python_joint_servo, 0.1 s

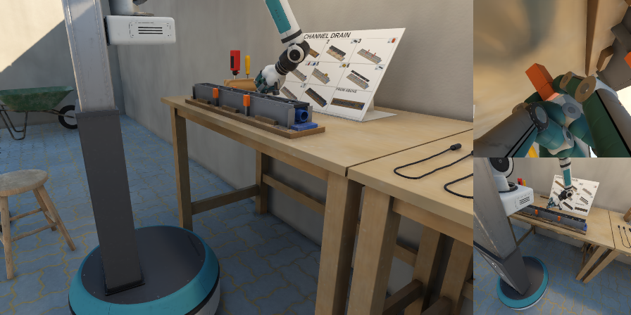R joints 18 63 88 40 69 -155, 534 8 912, -25 71 -66, -20 62 75, 14, tips 0 30 96, 13 -4 149, -2 -11 113, -3 -2 125, -13 -3 148. Torso joints 824. Base. Camera -114 -1151 1100, 40 85 -34, 90 -43 -1
arm.servo_j([0.309, 1.103, 1.538, 0.703, 1.202, -2.707])
arm.gripper.move(0.014)
arm.move_thumb(0.000, 0.030, 0.096)
arm.move_index(0.013, -0.004, 0.149)
arm.move_middle(-0.002, -0.011, 0.113)
arm.move_ring(-0.003, -0.002, 0.125)
arm.move_little(-0.013, -0.003, 0.148)
torso.move(0.824)
base.move(0.000, 0.000, 0.000)

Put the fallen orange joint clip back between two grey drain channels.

arm.servo_j([0.311, 1.118, 1.531, 0.708, 1.196, -2.718])
arm.gripper.move(0.018)
arm.move_thumb(0.000, 0.028, 0.099)
arm.move_index(0.006, -0.004, 0.146)
arm.move_middle(-0.009, -0.013, 0.104)
arm.move_ring(0.004, -0.006, 0.116)
arm.move_little(-0.005, -0.002, 0.144)
